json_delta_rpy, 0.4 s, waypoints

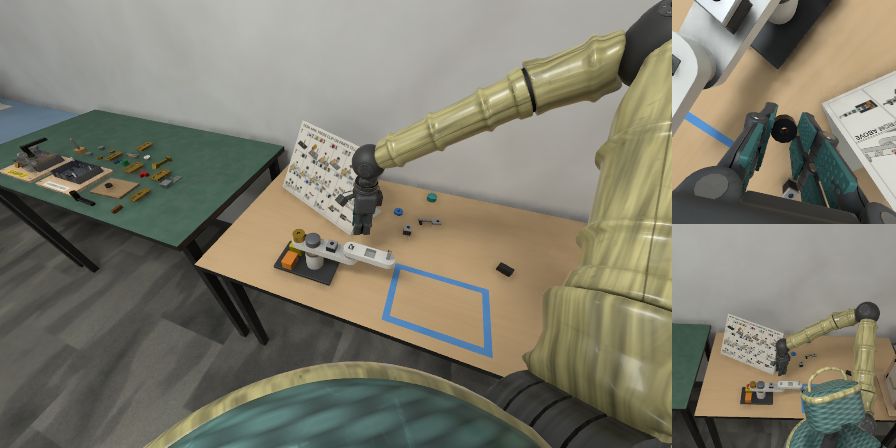R 644 -253 129, 2 1 -100, 97 -23 2, 27. Base. Head -16 45. Camera 129 -23 697, 68 -19 -71, -27 -96 0

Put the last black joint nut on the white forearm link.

{"arm": {"position": {"x": -57.4, "y": 6.8, "z": 60.3}, "rotation": {"roll": -0.4, "pitch": 0.4, "yaw": 21.7}, "grip": 0.16}, "base": {"forward": 0.7, "left": 0.0, "turn_left": 0.0}, "head": {"pan": 0.1, "tilt": 0.0}}
